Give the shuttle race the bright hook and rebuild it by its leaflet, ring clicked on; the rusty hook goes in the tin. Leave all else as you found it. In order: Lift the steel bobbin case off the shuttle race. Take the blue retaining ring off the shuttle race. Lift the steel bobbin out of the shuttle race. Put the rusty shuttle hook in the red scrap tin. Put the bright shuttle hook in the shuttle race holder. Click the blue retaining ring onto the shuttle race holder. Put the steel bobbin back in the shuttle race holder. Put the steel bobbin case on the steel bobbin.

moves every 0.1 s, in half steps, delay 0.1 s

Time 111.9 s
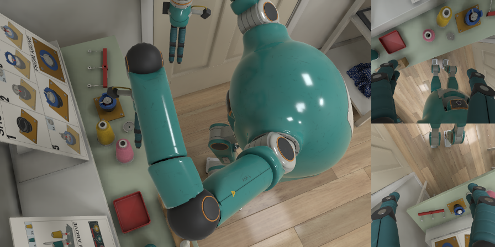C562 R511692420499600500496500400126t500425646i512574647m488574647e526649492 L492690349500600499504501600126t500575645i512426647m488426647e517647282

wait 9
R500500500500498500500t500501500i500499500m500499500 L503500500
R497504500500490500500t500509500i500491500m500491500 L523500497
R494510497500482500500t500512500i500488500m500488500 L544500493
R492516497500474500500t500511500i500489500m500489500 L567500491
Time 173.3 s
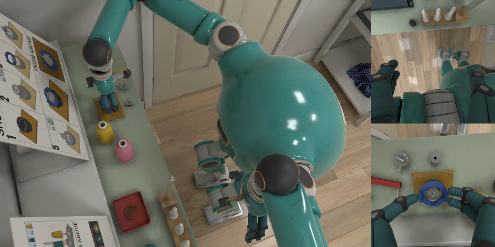C562 R458733390500600500538500408046t500467634i512531633m488531634e480681460 L551690295500600499474501597126t500575645i512426647m488426647e578660232

R542488512500458500500i500493498m500505501
R552500516500448500500t500502499i500494499
R555506516499444499500t500502500i500495500
R547520513499454499500t500503500i500496500
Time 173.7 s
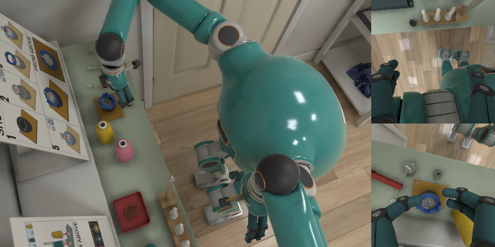C562 R468731392499600500565500424036t500473629i512522630m488532633e483680464 L551690295500600499474501597126t500575645i512426647m488426647e578660232

R534536509501470499500t500505500i500499500m500499500
R518540504501484499500t500510497i500496498m500493499
R507536501t500503500i500499500m500494497
R501522501m500490498
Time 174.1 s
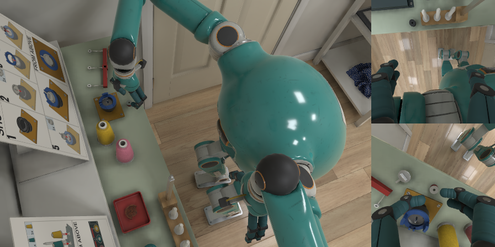C562 R474738394500600500579500439027t500480628i512519630m488530633e485682467 L551690295500600499474501597126t500575645i512426647m488426647e578660232

R500508500t500499501i500501501e501496501
hold
Rm500495499
R500502500t500504497i500495498m500494497
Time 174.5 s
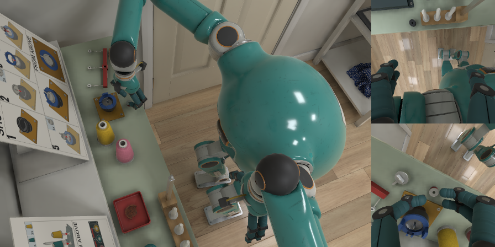C562 R474740394500600500579500439024t500480629i512519630m488523631e485682468 L551690295500600499474501597126t500575645i512426647m488426647e578660232

R499512499t500499500i500499500m500499499
R499524499t500504499i500496499m500496499
R499526499t500498502i500503501m500500501
R501520499m500500501
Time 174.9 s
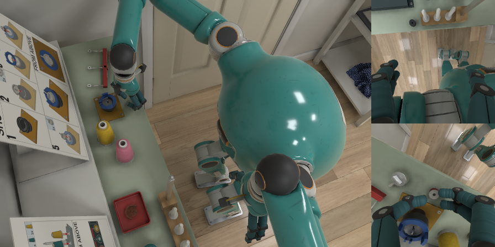C562 R474743394501600500579500439018t500482628i512516630m488518629e484684467 L551690295500600499474501597126t500575645i512426647m488426647e578660232

R501512499i500503501
hold
hold
Rt500504500i500497500m500497500
Rt500506500i500495500m500495500
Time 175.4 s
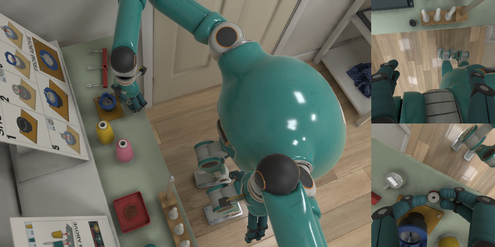C562 R474745394500600500579500439022t500480630i512519630m488519630e484685467 L551690295500600499474501597126t500575645i512426647m488426647e578660232

hold
Rt500504500i500495500m500495500
Rt500503500i500495500m500495500
Rt500499500i500499500m500499500
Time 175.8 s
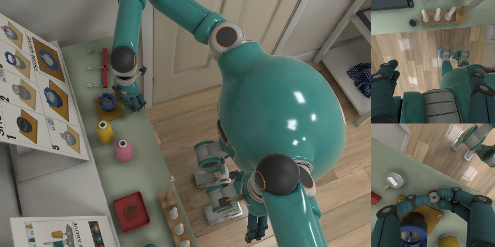C562 R474745394500600500579500439012t500485630i512514631m488514631e484685467 L551690295500600499474501597126t500575645i512426647m488426647e578660232

Rt500501498i500498499m500499499
Rt500503496i500497497m500498497
Rt500504497m500497498
Rt500505498i500495498m500496499
Rm500496499
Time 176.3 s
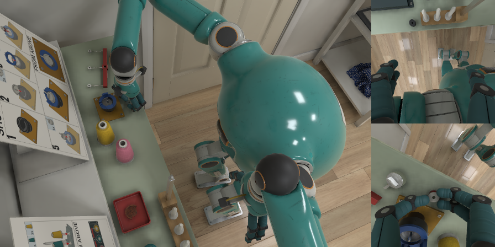C562 R474745394500600500579500439011t500485629i512514631m488514630e484685467 L551690295500600499474501597126t500575645i512426647m488426647e578660232

hold
hold
R499482501
R499462501
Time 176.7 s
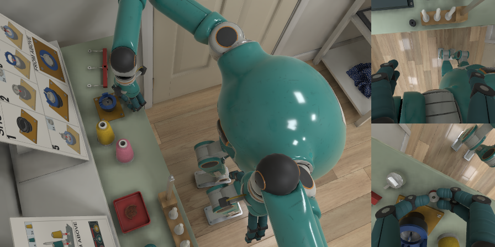C562 R474745394500600500579500439011t500485629i512514631m488513631e484685467 L551690295500600499474501597126t500575645i512426647m488426647e578660232

R493440499499498501500
R484432496500490500500
R479450493500468500500
R477476491500446500500
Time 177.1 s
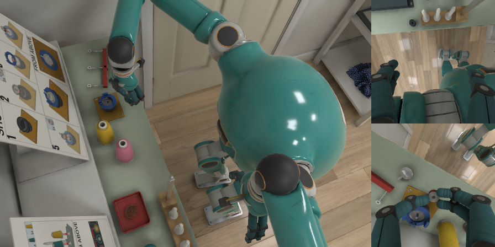C562 R472734393500600500581500441011t500485629i512514631m488513631e484681467 L552690295500600499474501597126t500575645i512426647m488426647e578660232

R472492491500436500500e490500487
R468498493500434500500e490498484
R465500490499434501500e489504483
R465500490499436501500
